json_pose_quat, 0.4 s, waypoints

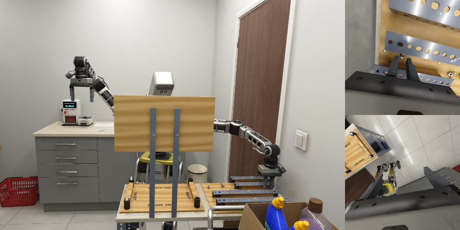R 344 -360 478, 0 0 -100, 0 -100 0, 110. L 273 690 46, 0 0 -100, 29 -96 0, 20. Base. Camera 1503 411 631, -96 -20 -17, -21 98 3
{"right": {"position": [0.344, -0.360, 0.478], "rotation": [0.000, -1.000, 0.000, 0.000], "gripper": 0.110}, "left": {"position": [0.273, 0.690, 0.046], "rotation": [0.000, -0.989, -0.146, 0.000], "gripper": 0.020}, "base": [0.000, 0.000, 0.000]}

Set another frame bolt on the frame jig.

{"right": {"position": [0.344, -0.360, 0.479]}, "left": {"position": [0.273, 0.691, 0.022]}}
